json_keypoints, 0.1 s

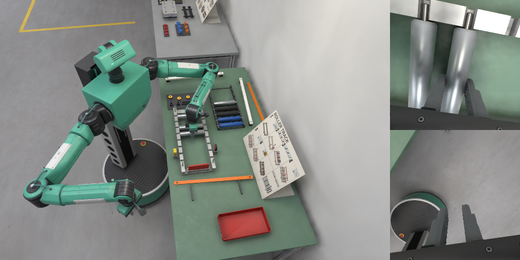R 489 -479 192, 0 0 -100, -2 -100 0, 22. L 449 141 44, 0 0 -100, 62 -79 0, 29. Base. Camera 908 -717 1350, -28 54 -80, 87 49 3
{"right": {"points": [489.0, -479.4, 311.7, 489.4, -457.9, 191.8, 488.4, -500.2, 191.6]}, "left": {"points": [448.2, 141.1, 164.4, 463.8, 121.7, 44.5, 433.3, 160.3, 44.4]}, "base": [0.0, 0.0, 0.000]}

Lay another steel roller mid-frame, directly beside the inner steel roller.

{"right": {"points": [489.1, -479.6, 311.6, 489.5, -458.0, 191.6, 488.5, -500.4, 191.5]}, "left": {"points": [448.2, 140.3, 163.8, 468.3, 115.0, 43.8, 428.6, 165.5, 43.8]}}
